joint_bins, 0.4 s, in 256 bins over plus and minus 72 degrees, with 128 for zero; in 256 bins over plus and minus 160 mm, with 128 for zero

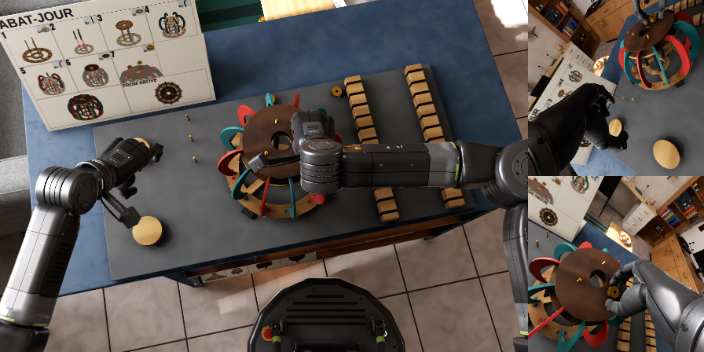R joints 93 0 -93 90 55 -86 90, 469 122 208, 0 -1 -100, 100 4 0, 28, tips 16 25 124, 25 67 125, 6 68 125, -10 42 58, -22 41 53. L joints 103 92 -101 105 104 -56 -24, 404 433 213, 0 0 -100, -84 54 0, 41, tips 16 -9 117, 15 -86 118, 6 -43 74, -10 -41 66, -22 -39 59. Torso joints 325. Base. Camera 138 190 1165, 27 1 -96, 0 -100 -1

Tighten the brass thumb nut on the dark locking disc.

123 145 134 128 151 170 41 76 128 128 128 127 128 128 128 128 128 128 126 133 129 126 131 128 128 128 128 128 128 128 108 128 128 128 128 128 128 128 128 128 128 128 128 128 128 128 128 128 128 128
